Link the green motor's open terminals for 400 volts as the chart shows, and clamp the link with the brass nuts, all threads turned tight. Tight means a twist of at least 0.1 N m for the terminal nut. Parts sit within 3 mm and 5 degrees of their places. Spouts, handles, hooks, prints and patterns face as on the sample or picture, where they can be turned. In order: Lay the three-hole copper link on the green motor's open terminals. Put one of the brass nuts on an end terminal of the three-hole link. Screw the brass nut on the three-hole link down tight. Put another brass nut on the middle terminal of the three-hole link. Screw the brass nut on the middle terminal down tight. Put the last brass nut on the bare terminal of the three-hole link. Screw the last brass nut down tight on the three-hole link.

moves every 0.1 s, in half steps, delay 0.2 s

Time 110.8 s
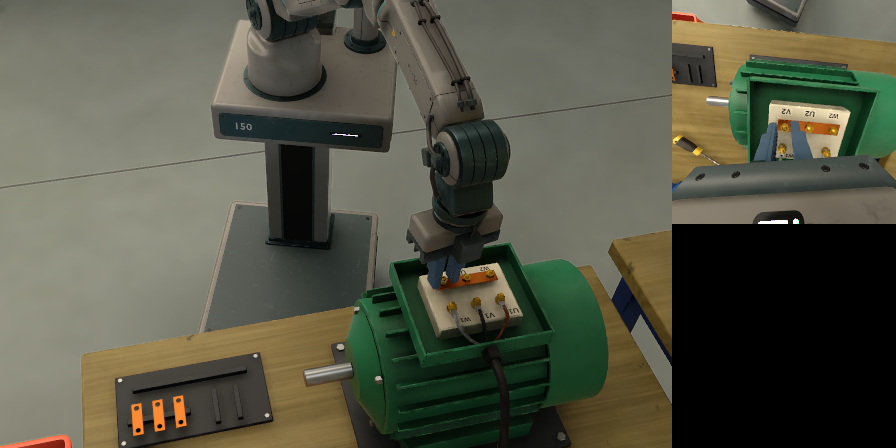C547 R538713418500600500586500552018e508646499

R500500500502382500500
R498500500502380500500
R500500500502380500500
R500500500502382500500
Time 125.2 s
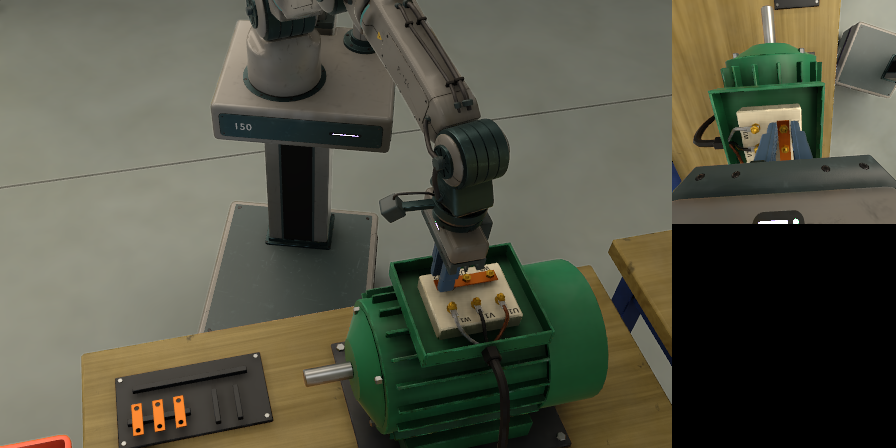C547 R539713418500600500463500593018e502645497

R500500500500462500500
R500500500500486500500
R500500502500498500500
R500500500500500500482
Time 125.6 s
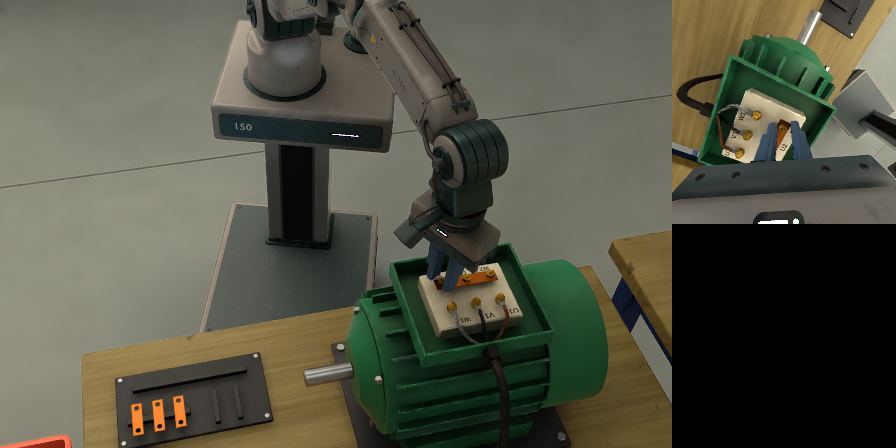C547 R539714418500600500427500569018e499645496

hold
hold
hold
hold
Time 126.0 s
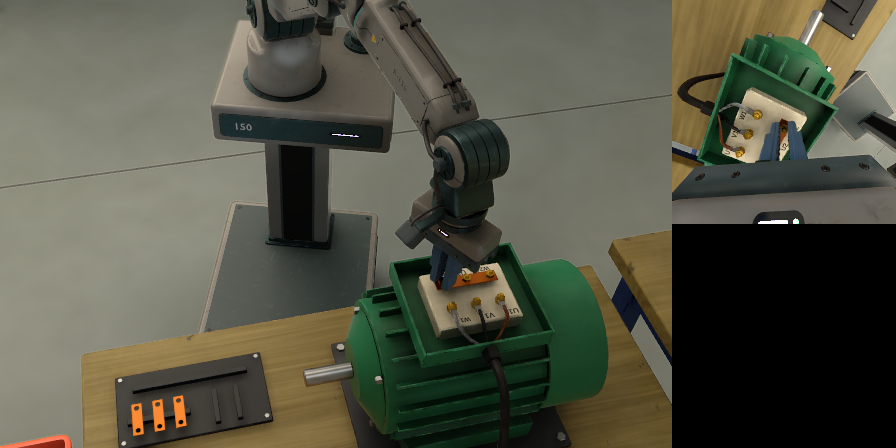C547 R539714418500600499427501569010e499645496

hold
R498498502500546500500
R498498500500590500500
R498498500498612500500
R500498500498614500500
R500498500498614500500
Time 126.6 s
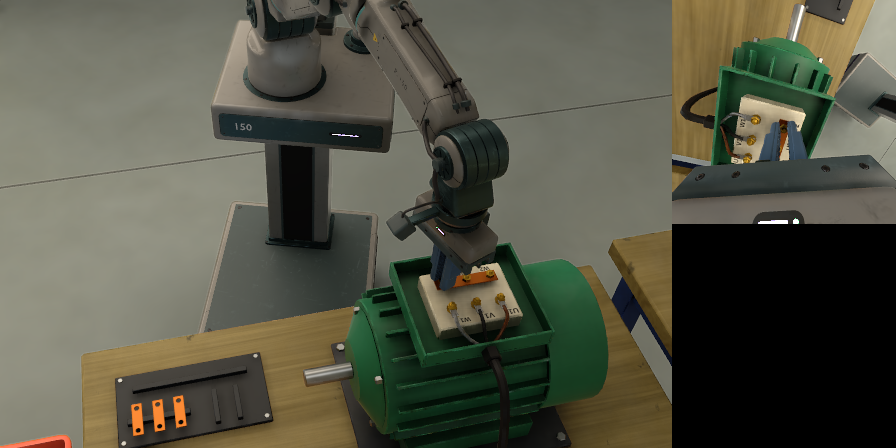C547 R539714418500600500450500587010e500645496

R500498500498614500500
R500498500496614501500
R500498498496616501500
R500498498496616501500
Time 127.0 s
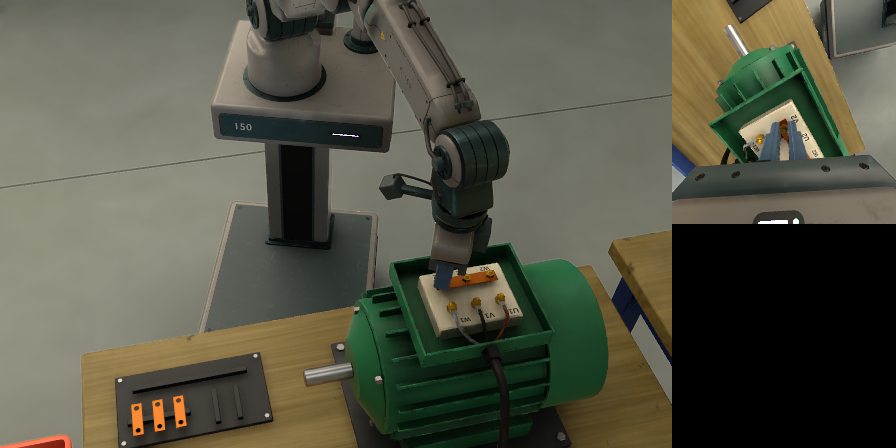C547 R539714418500600500528500596010e504645497

R500498498498614500500e524504509
R500498498496614501500
R500498498496614501500
R499498496496614501500
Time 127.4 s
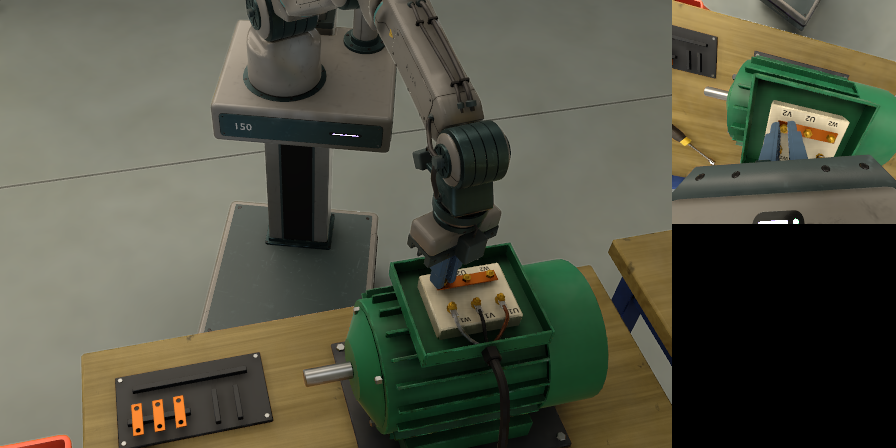C547 R539714418500600501589500546010e508646499

R499498496496614501500
R499498496496614501500
R497498496496614501500
R497498496496614501500
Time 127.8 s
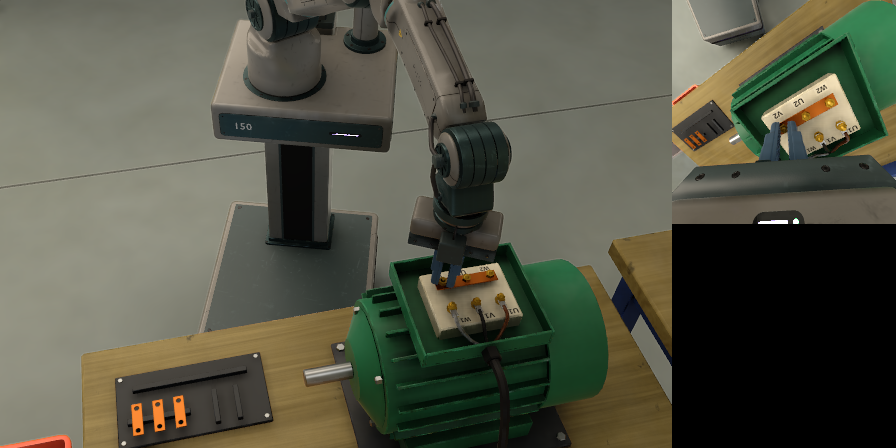C547 R539714418500600501595500468010e512647500

R498498498496616501500
R498498498496616501500
R498498498496614501500
R498498498496614501500e524512507
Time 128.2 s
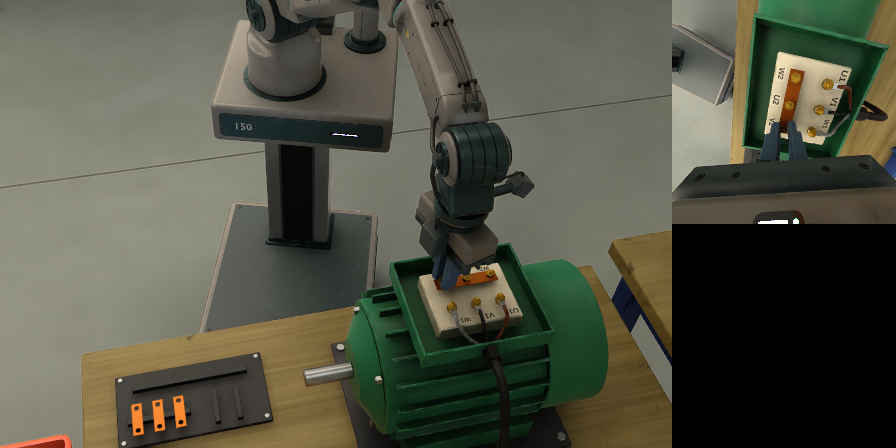C547 R539714418500600501543500410010e515648501

R498498498496614501500
R498498500496614501500
R498498500498614500500
R498498500498614500500
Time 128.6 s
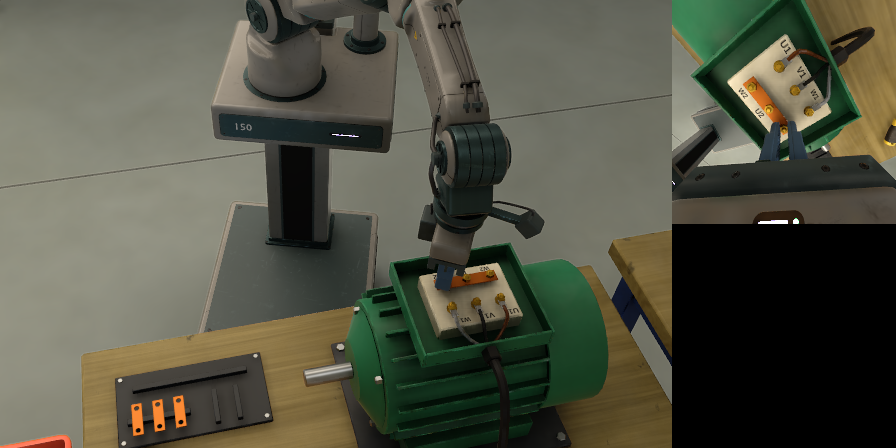C547 R539714417501600500464500407010e520650503

R498498500498608502500
R498498500498570502500
R498498502498528500500
hold
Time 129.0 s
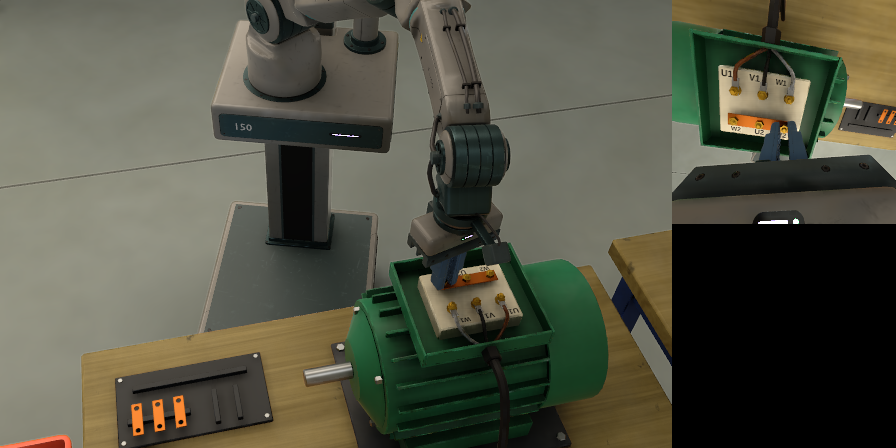C547 R539714417501600500408501460010e523652503

R500498502500500500500
hold
hold
hold
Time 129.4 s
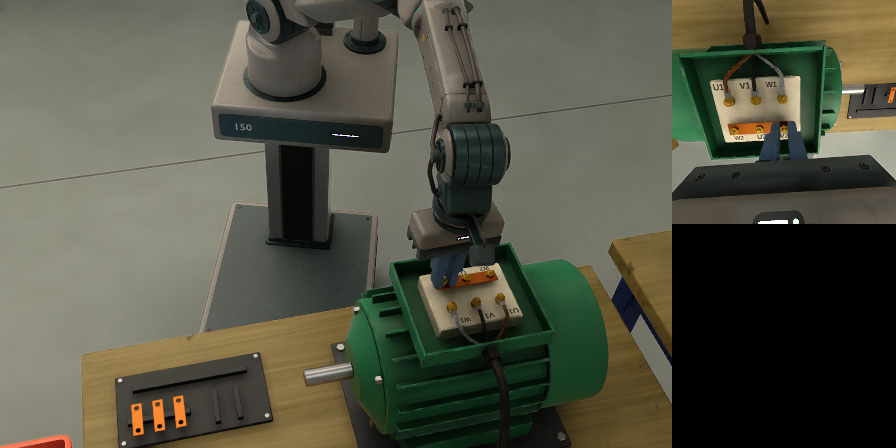C547 R539714417500600499404500472010e523652504

hold
R498498502500498500510
R498498502500488500508
R498498502502452500500
R498500500502414500500
R498502498502390502500
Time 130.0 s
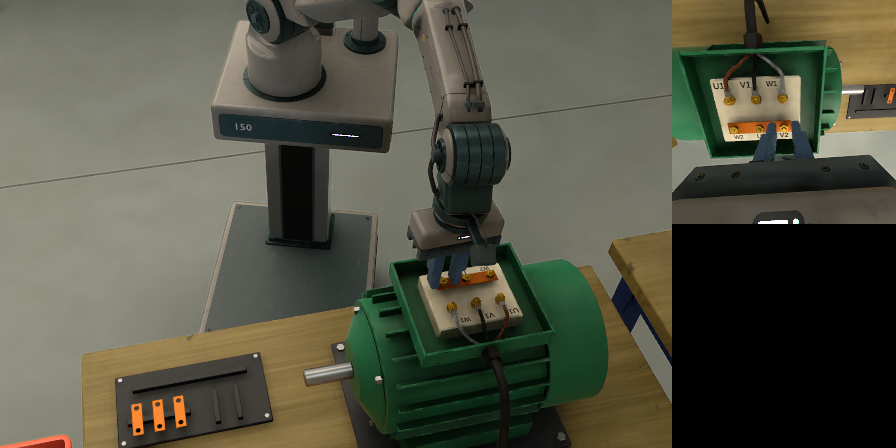C547 R539714417500600499405500469018e523652504

R500500500502384502500
R500500500502382500500e487492495
R498500500504380499500
R498500502504380499500
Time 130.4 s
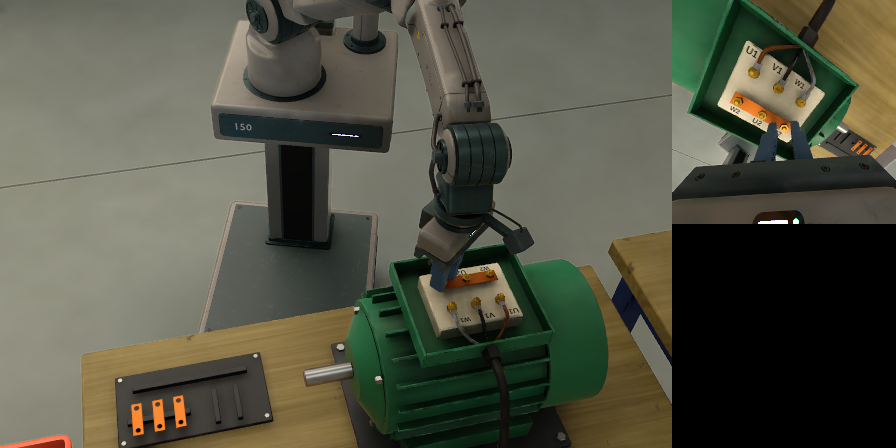C547 R539714418500600500447500415018e520650503

R500498500502382500500
R500498500502382500500
R498500500502380500500
R498502500502380500500
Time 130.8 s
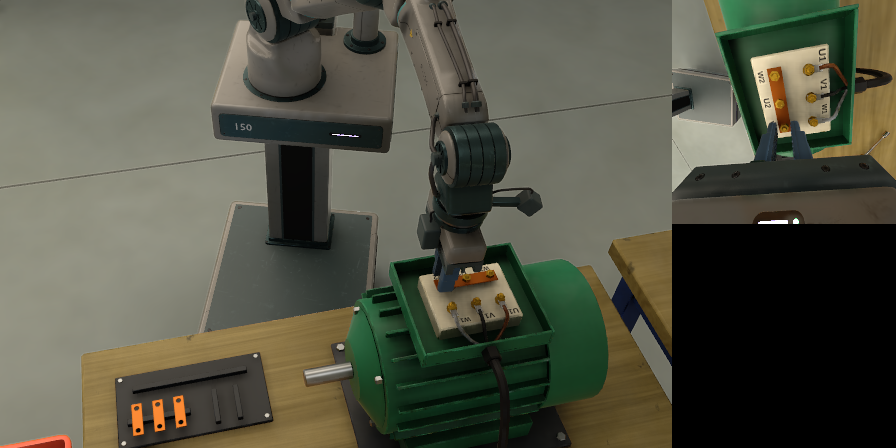C547 R539714418500600500527500404018e516648502

R498500500502382500500
R500498500502382502500
R500500500502380502500
R500500500502380500500
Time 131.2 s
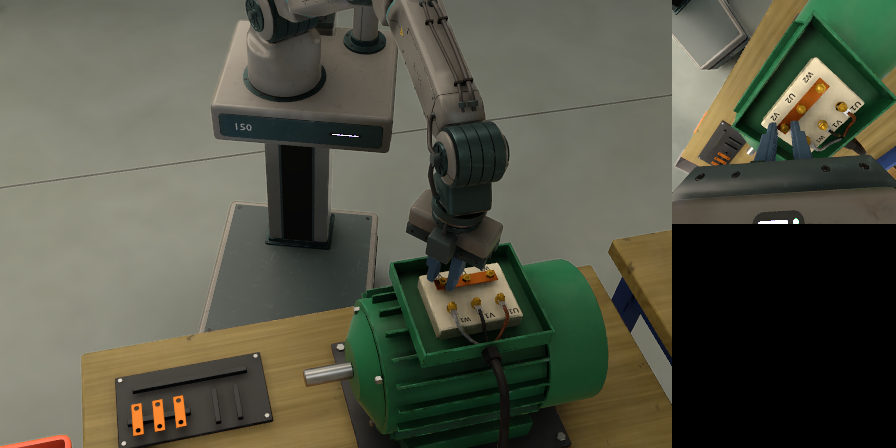C547 R538714418500600500590499456018e512646501

R498500500504382499500e487498495
R498500500502382502500
R500502500502382502500
R500500500502380500500
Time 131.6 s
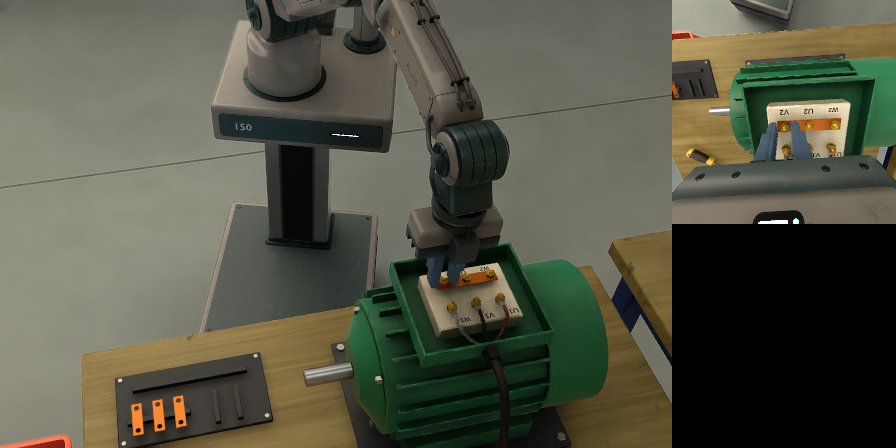C547 R538714418500600500593500537018e508645499

R498498500504380499500
R500498500502382500500
R500500500502382500500
R500500500502382500500
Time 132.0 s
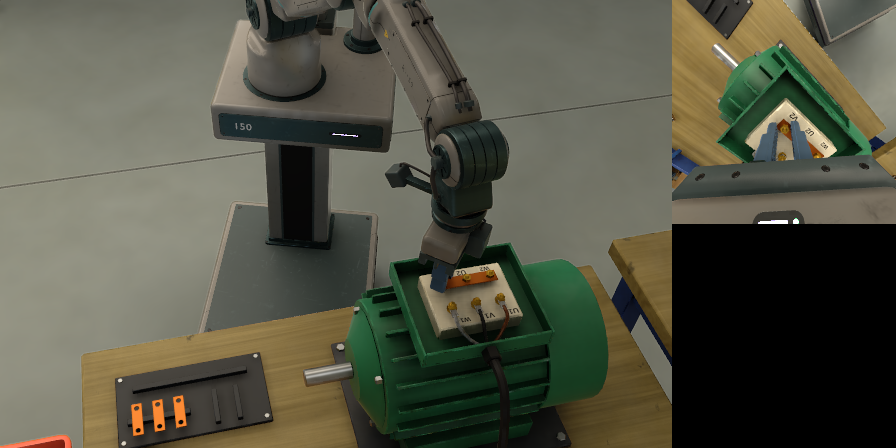C547 R538714418500600500534500594018e504645498

R498500500502384502500
R500500500502404500500
R500500500502430500500
R498500500500462500500
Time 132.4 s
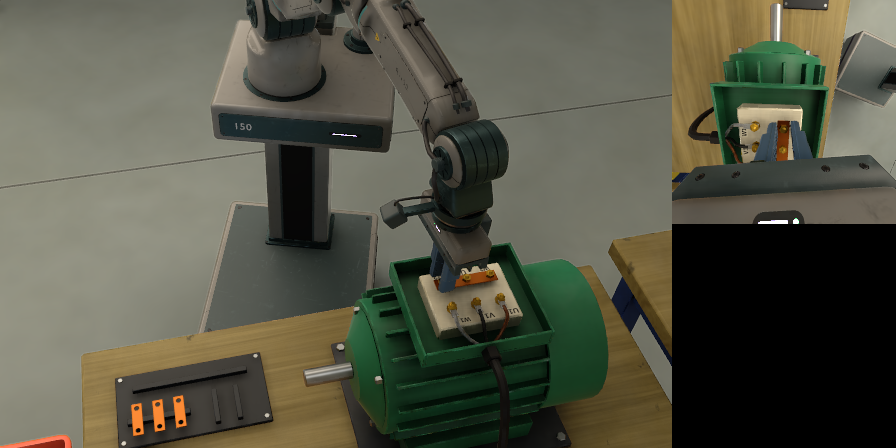C547 R538714418500600500454500589018e500645496

R500500500
hold
R500500500500500500482
hold
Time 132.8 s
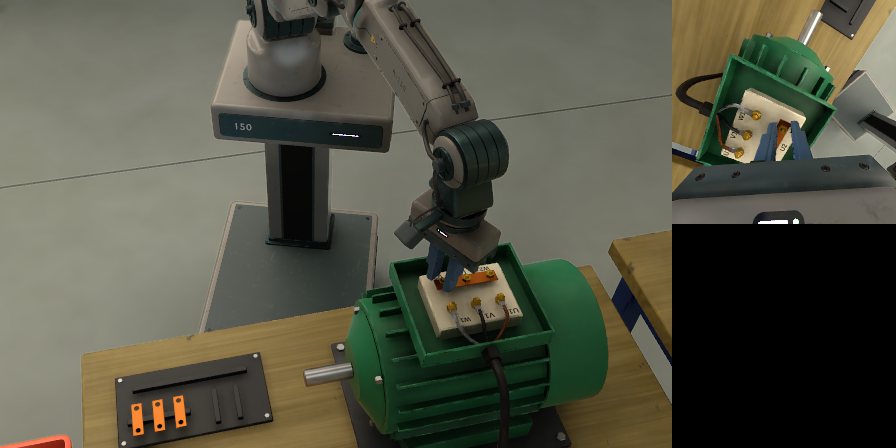C547 R539714418500600500427500569018e499645495

hold
hold
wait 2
R498500502500546500500
R498498500500590500500
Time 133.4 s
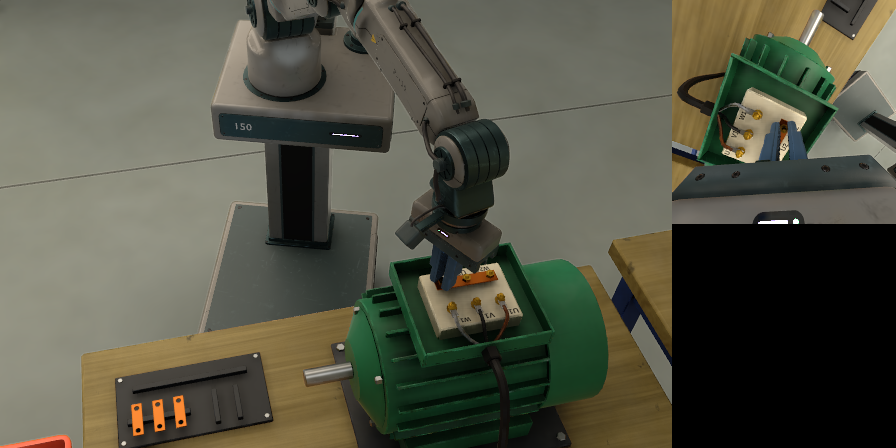C547 R539714418500600499427500569010e499645495

R500498500498614500500
R500498500498614500500
R500498500498614500500
R500498500498614500500
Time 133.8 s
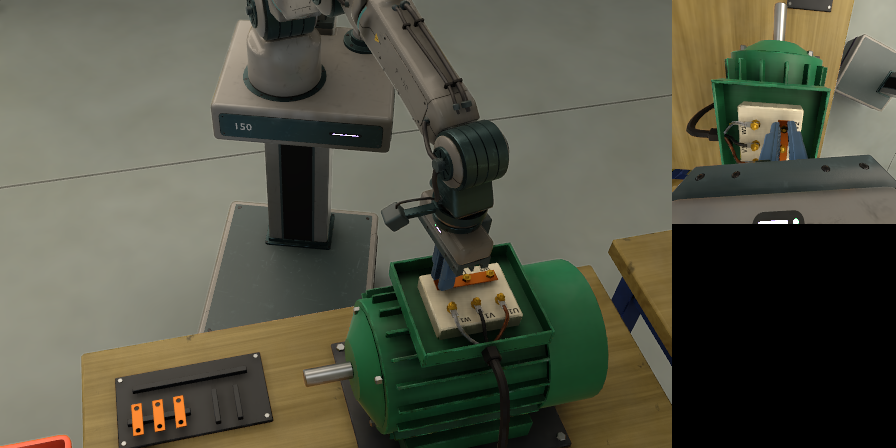C547 R539714418500600500469500595010e501645496

R500498498496614501500
R500498498496614501500e525500511
R500498498496616501500
R500498498496616501500
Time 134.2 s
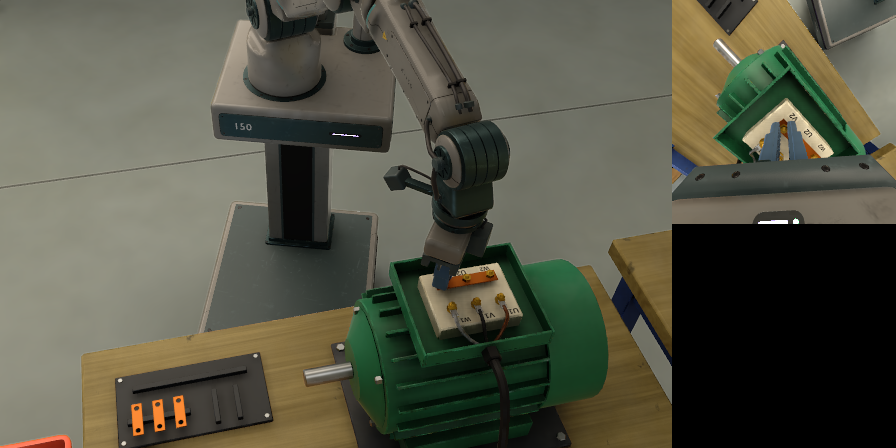C547 R539714418500600501547500589010e504645498

R500498498496614501500
R499498496496614501500
R499498496496614501500
R499498496496614501500
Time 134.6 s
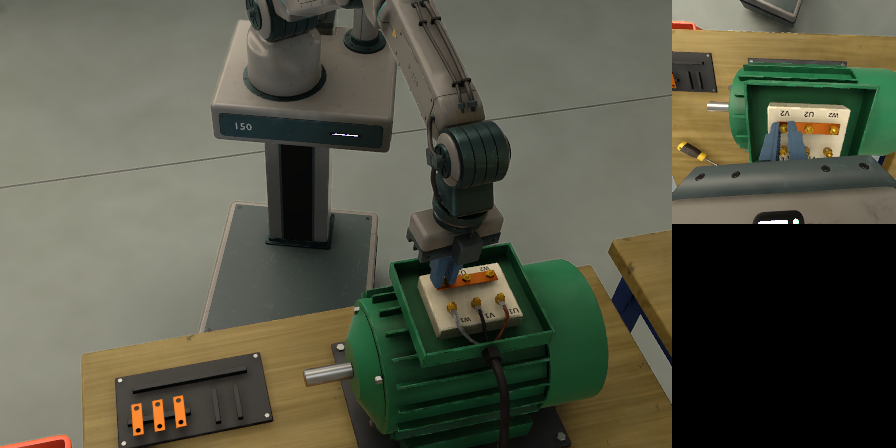C547 R539714418500600501596500527010e509646499

R499498496496614501500
R499498496496614501500
R497498496496614501500
R498498498496616501500
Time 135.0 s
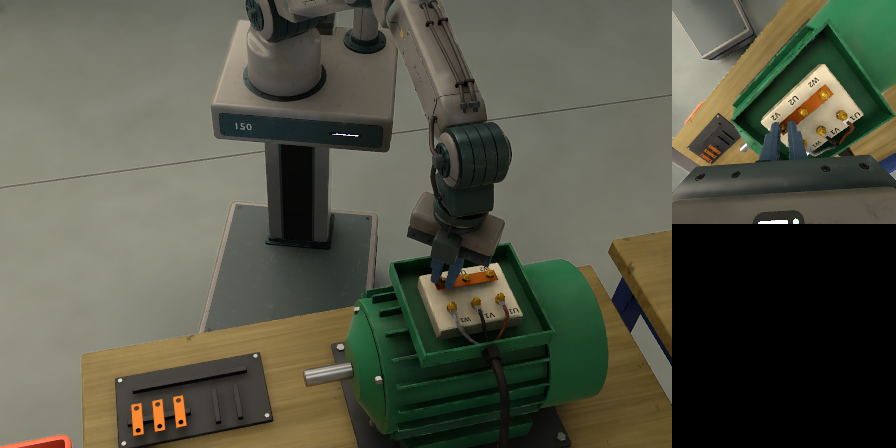C547 R539714418500600501587500450010e513647500

R498498498496616501500e524508509
R498498498496614501500
R498498498496614501500
R498498498496614501500
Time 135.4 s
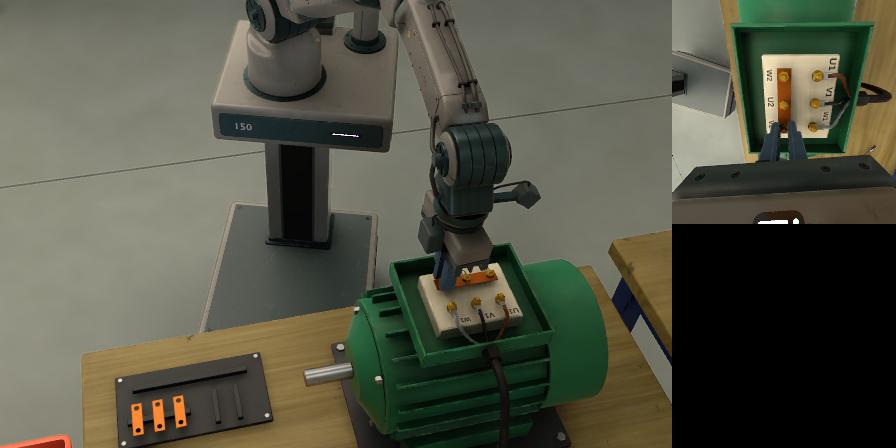C547 R539714418501600501523500403010e516648502

R498498498498614500500
R498498500498614500500
R498498500496614503500
R498498500496608503500
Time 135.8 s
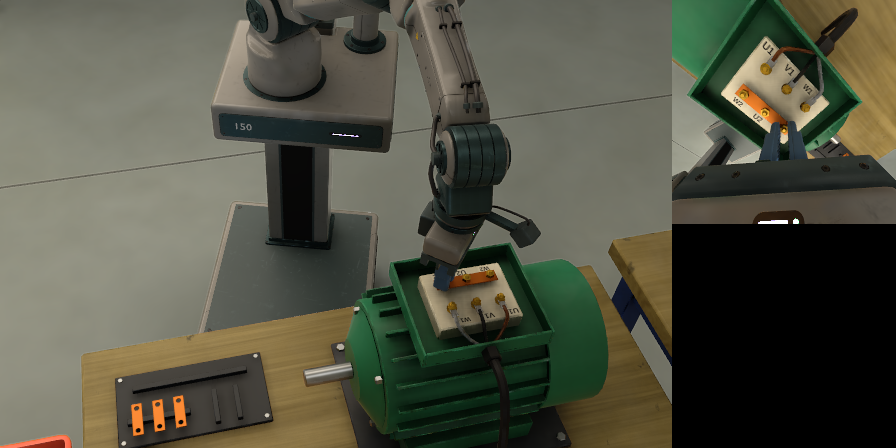C547 R539714417501600500446501416010e520650503

R498498500498570500500
R498498502500528500500
hold
hold
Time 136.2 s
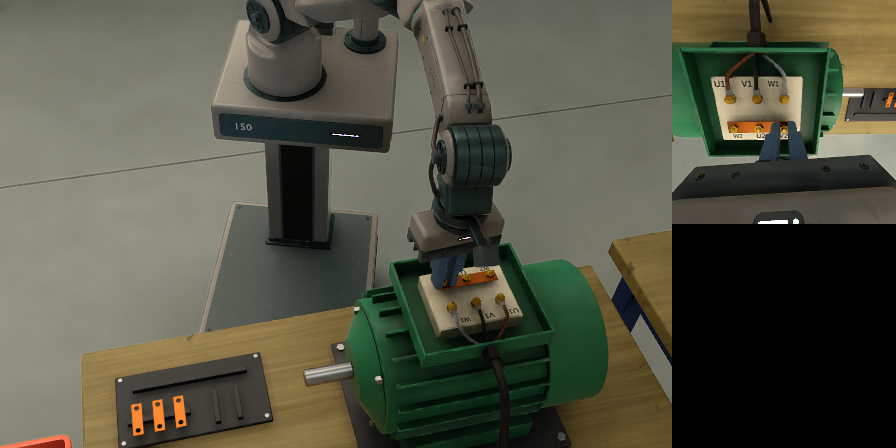C547 R539714417500600500405500469010e523652503

R498498502500498500510
R498498502500488500508
R498498502502452500500
R500502500502414502500
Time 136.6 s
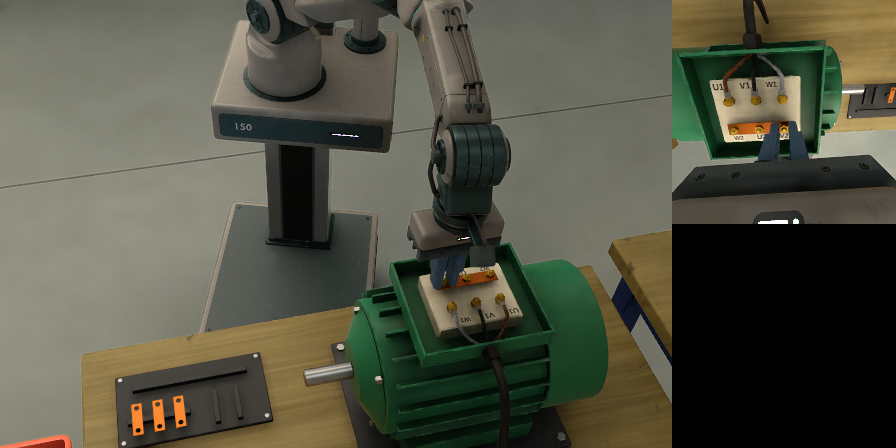C547 R538714417500600500404500471019e523652504

R500502498502390502500e489494496
R500500500502382500500
R498500500502380500500
R498500500502382500500
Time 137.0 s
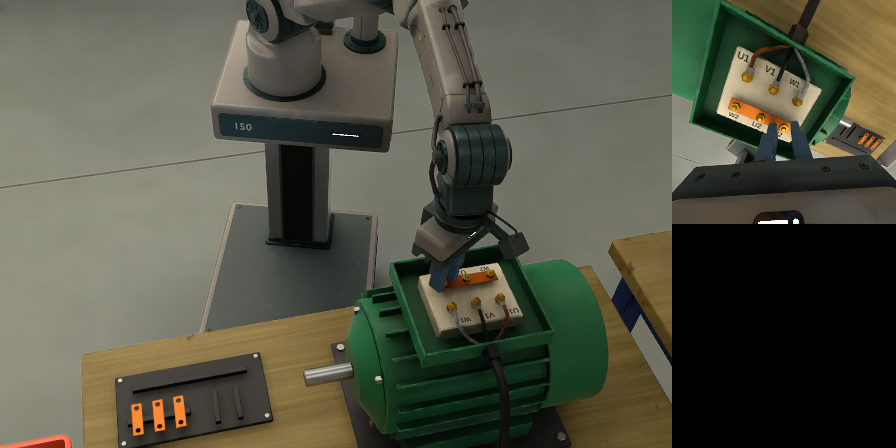C547 R539714417500600500438500421018e521651503

R500500502504382499500
R500500500504380499500
R498500500502380500500
R498498500502382500500
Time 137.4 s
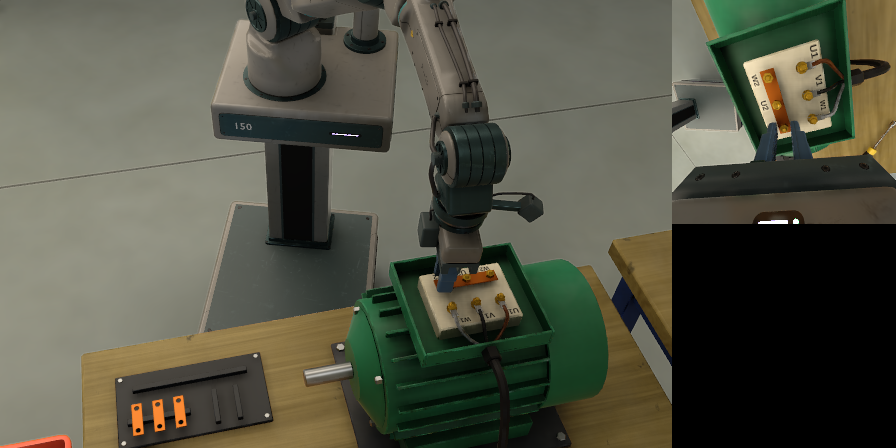C547 R539714418500600500517500401018e517648502

R498500502502382502500
R500500500502380502500e487498495
R500500500502380500500
R500498500504382499500
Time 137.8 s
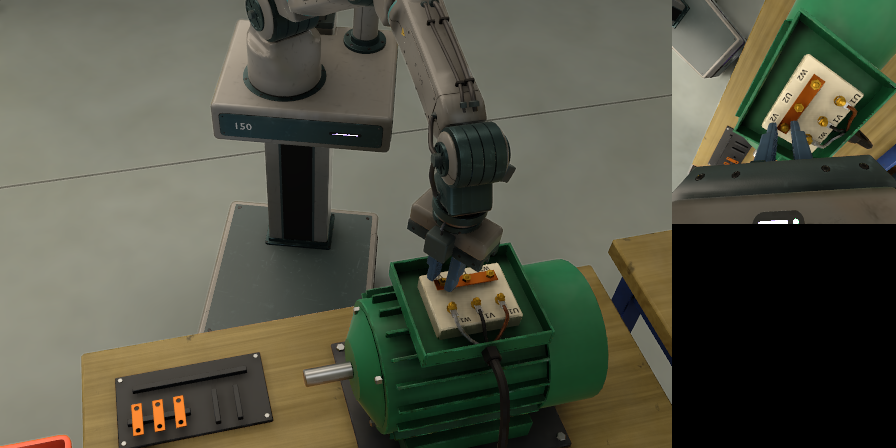C547 R538714418500600500585500447018e513646501

R498500500502382500500
R500502500502382500500
R500500500502380500500
R498498500502380502500
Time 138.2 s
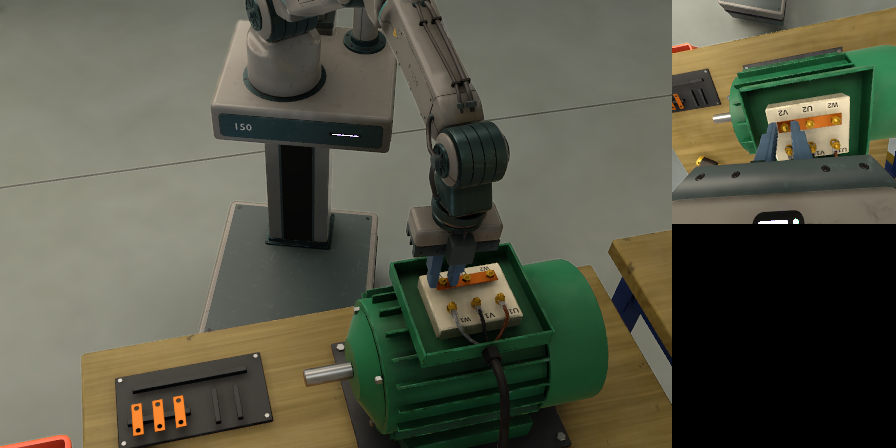C547 R538714418500600500596500527018e509646500

R498500500502382502500
R500500500502382502500
R500500500502382500500
R500500500502380500500
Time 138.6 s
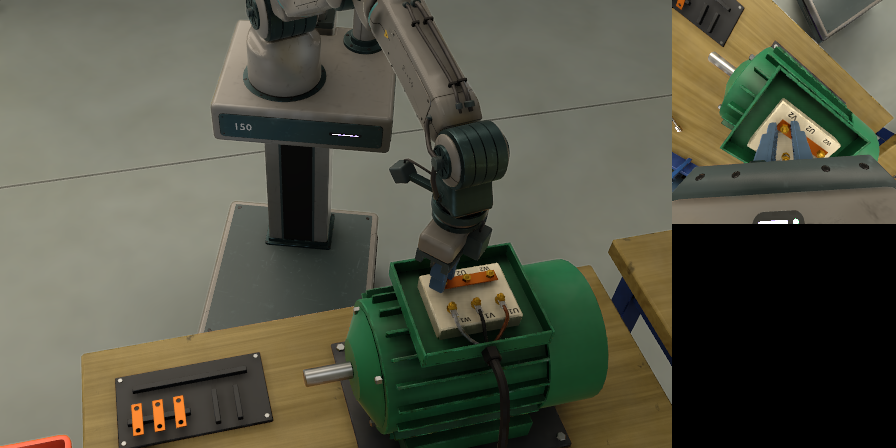C547 R539714418500600500544500590018e505645498

R498500500502380500500e487500495
R500500500502386502500
R500500500502406502500
R500498502502430500500
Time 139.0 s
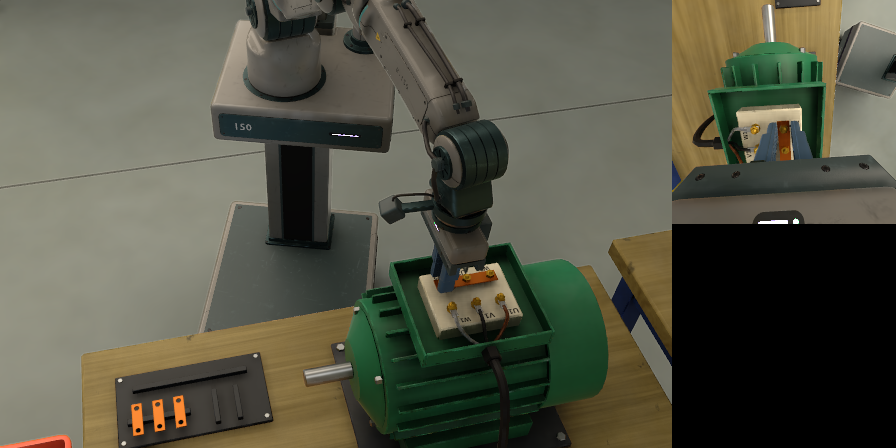C547 R538714418500600500462500593018e501645497

R498500500502460500500
hold
hold
R502500500500502498482
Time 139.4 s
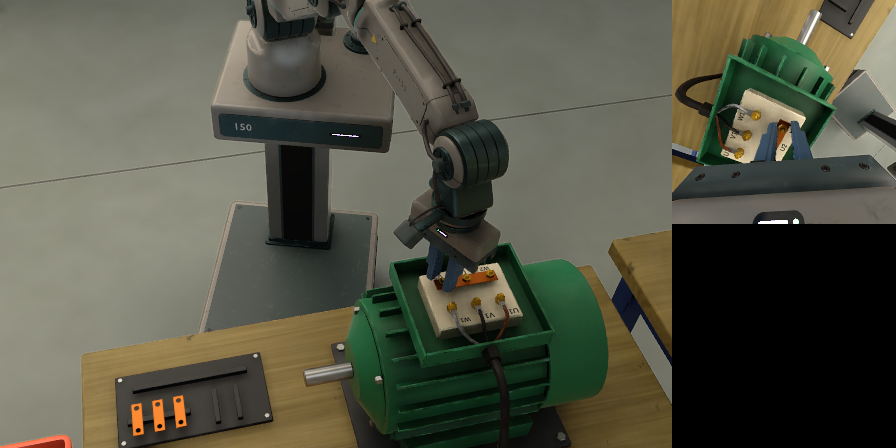C547 R538714418500600500427500569018e499646496

hold
R500498500500500500500
hold
hold
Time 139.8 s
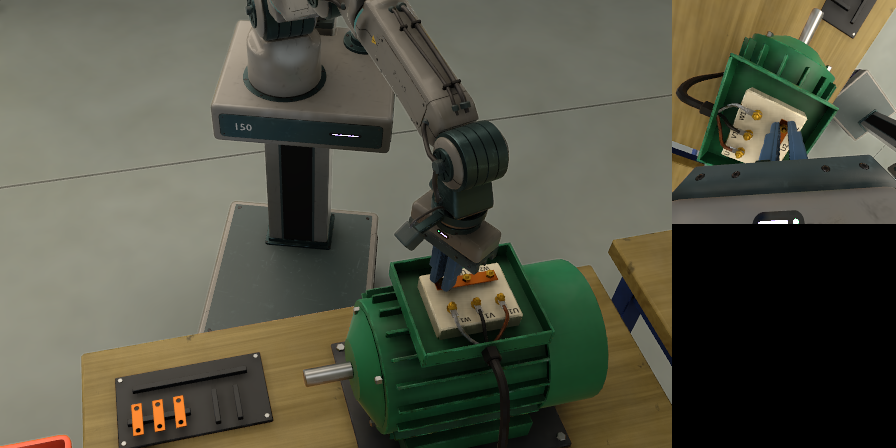C547 R539714418501600500428500569010e499646495

hold
R498498502498546500500
R498498500498592500500
R500498500498616500500
R500498500498618500500
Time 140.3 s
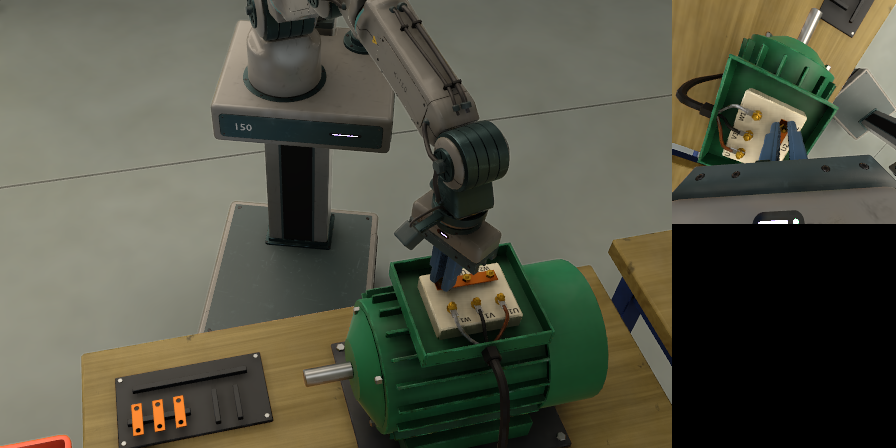C547 R539714418500600500435500576010e499645496

R500498500498618500500
R500498500498618500500
R500498498496620501500
R500498498496620501500
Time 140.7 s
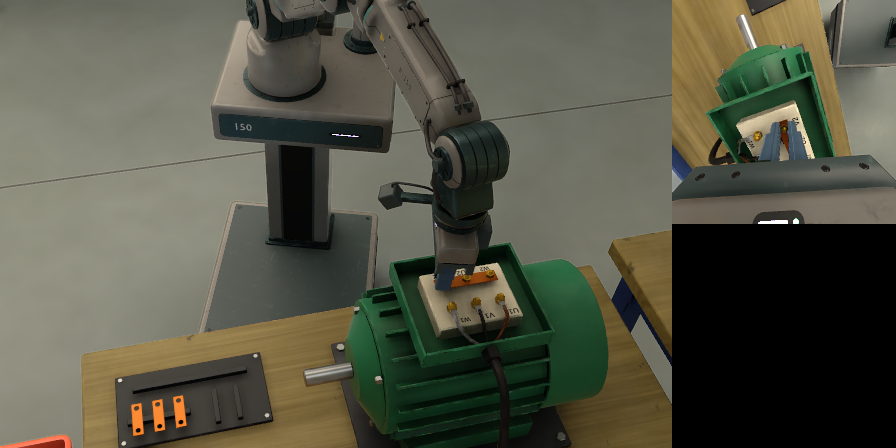C547 R539714418500600500511500599010e503646497

R500498498496618501500
R500498498496618501500
R500498498496618501500
R500498498496618501500
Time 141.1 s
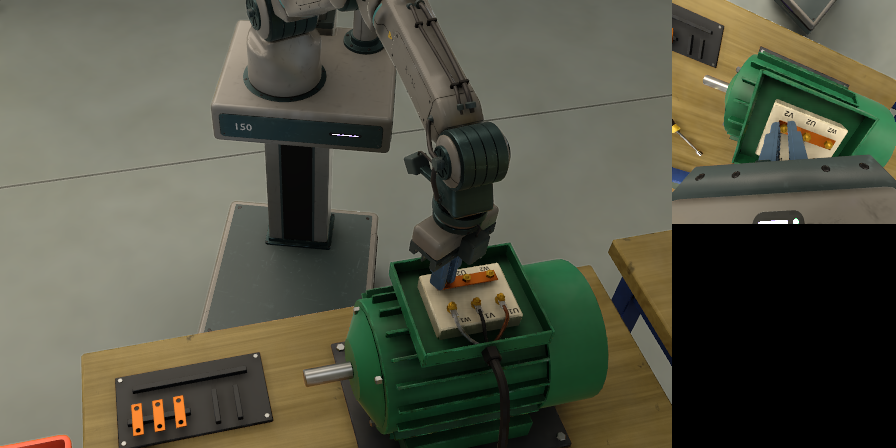C547 R539714418500600501581500558010e507646499

R500498498496618501500
R499498496496618501500e526506509
R499498496496618501500
R500498498496620501500
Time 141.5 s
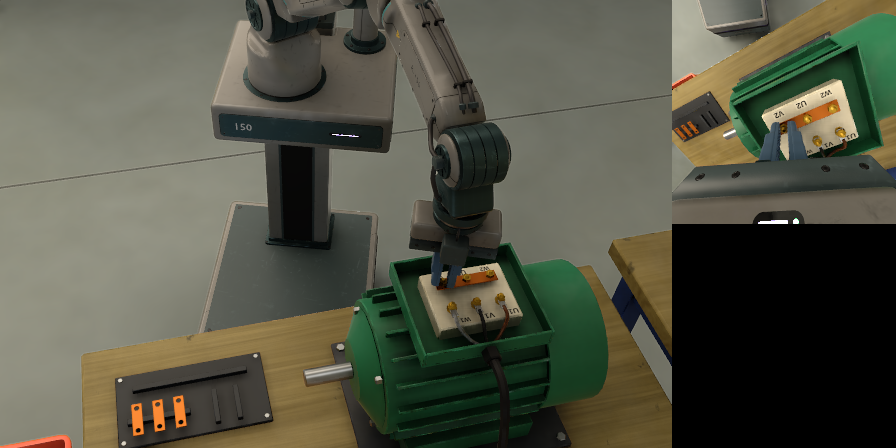C547 R539714418500600501598500479010e511647500

R498498498496620501500
R498498498496616501500
R498498498496602501500
R498498498498586500500
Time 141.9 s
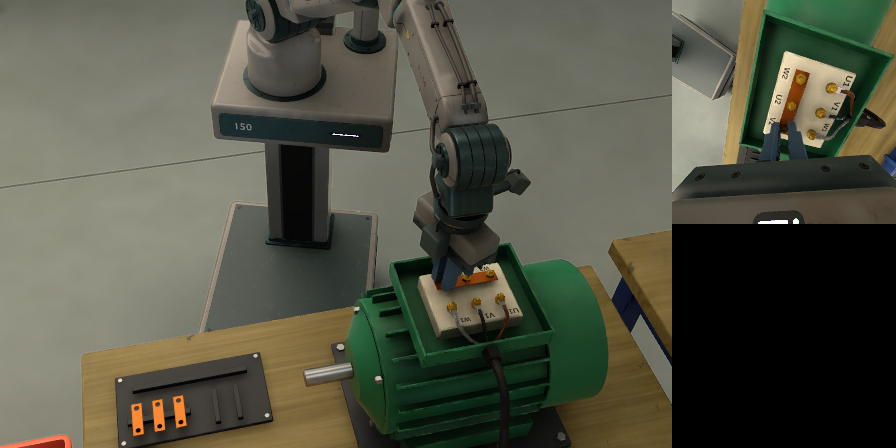C547 R539714418500600500550500413010e515648502

R498498498498566500500
R498498498498548500500
R498498500498528500500
hold
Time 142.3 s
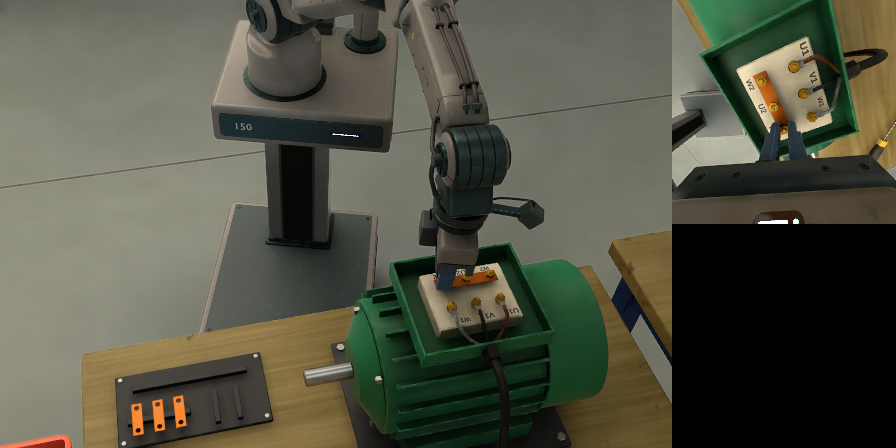C547 R539714418500600500490500400010e518649502

hold
hold
R498498500500500500510
R498498500500500500509
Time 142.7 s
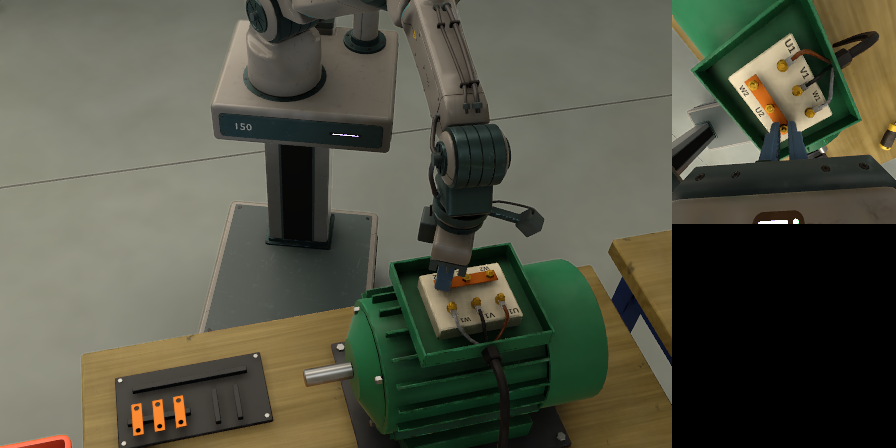C547 R539714418500600500479500402010e519649503

hold
hold
R502492500
R500478500
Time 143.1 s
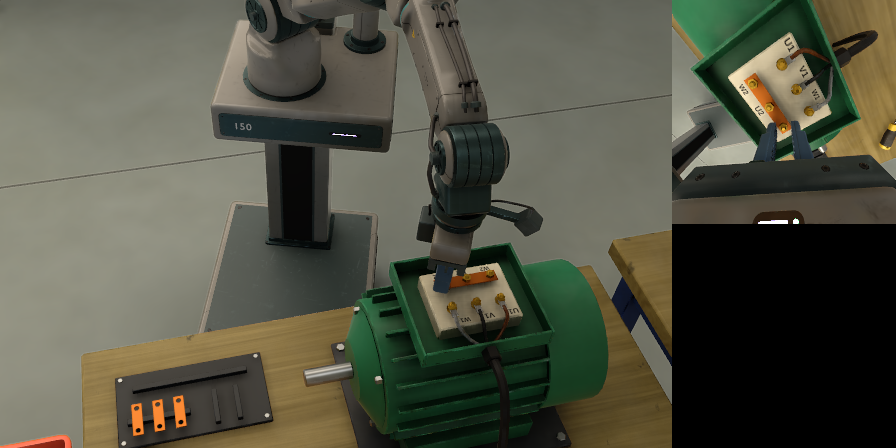C547 R538714417500600500479500402019e518649503

R498464500493500497500
R498458502482500493500
R498454509473500487512
R495450515466500485500
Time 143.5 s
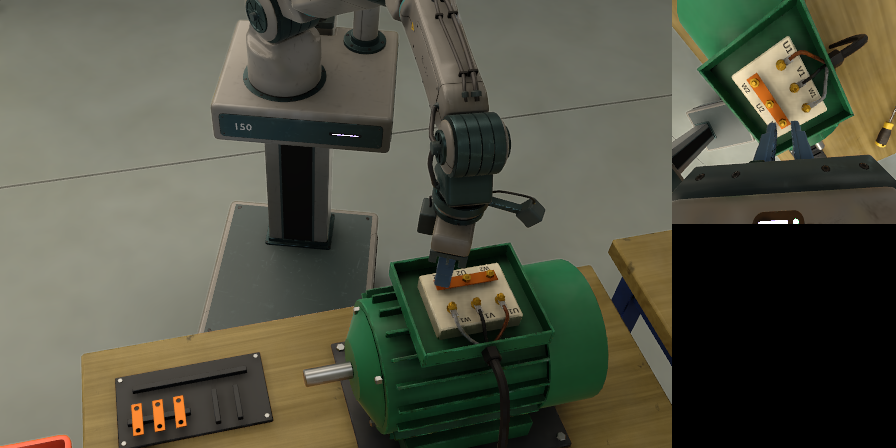C547 R538709417501600497479497402019e518647503

R488450523464500485532
R486450531462500485500
R485456536464498485531e465428595
R485462536469498486500e459440586
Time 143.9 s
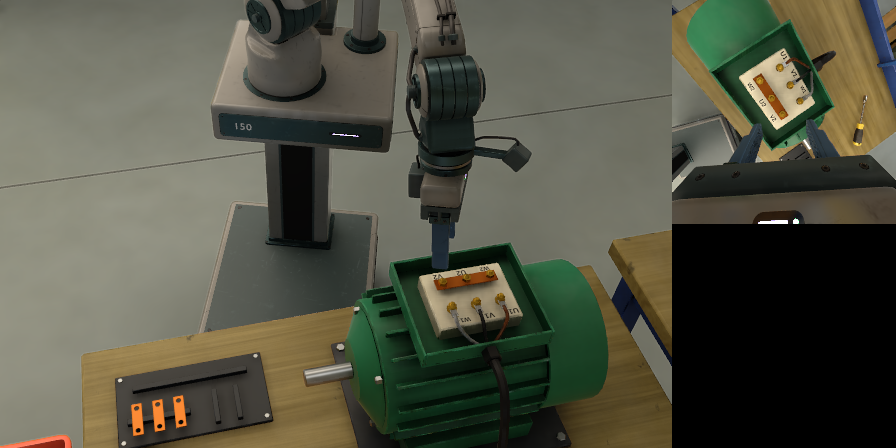C547 R537700421511596474477477406059e515632519

R486472531475500489500
R490482522482500493500
R495490513489500496500
hold
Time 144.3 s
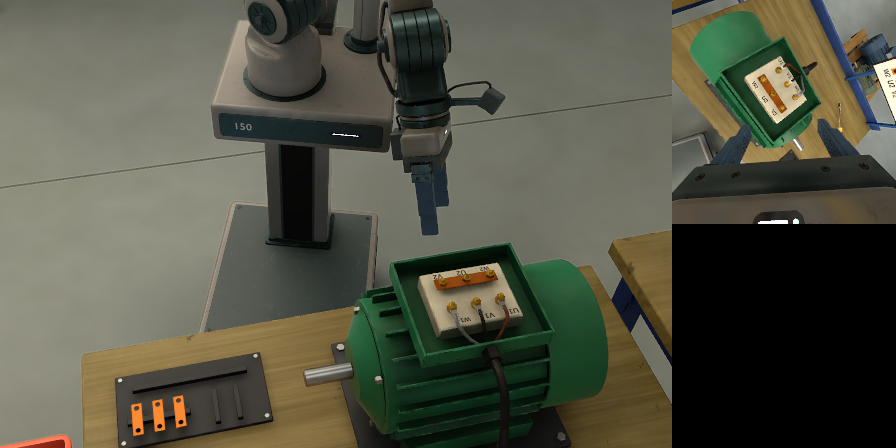C547 R534693428520587455474460412090e506619536

hold
hold
hold
hold
